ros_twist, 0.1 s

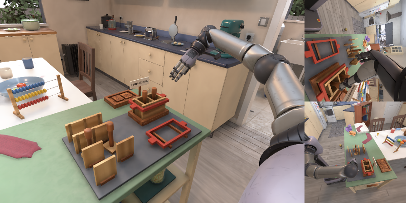R 524 -380 257, 39 9 -91, -22 98 0, 81, tips 13 -10 103, 18 89 104, 3 90 105, -11 90 102. Base. Camera 117 211 514, 61 -63 -48, -70 -71 5

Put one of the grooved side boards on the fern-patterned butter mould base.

twist: {linear: {x: -0.003, y: 0.002, z: 0.002}, angular: {x: 0.00, y: 0.00, z: 0.00}}
gripper: {position: 0.081}
thumb: {thumb_x: 0.000, thumb_y: 0.000, thumb_z: 0.000}
index: {index_x: 0.000, index_y: 0.000, index_z: 0.000}
middle: {middle_x: 0.000, middle_y: 0.000, middle_z: 0.000}
ring: {ring_x: 0.000, ring_y: 0.000, ring_z: 0.000}
cmd_vel: {linear: {x: -0.066, y: -0.207}, angular: {z: 0.60}}
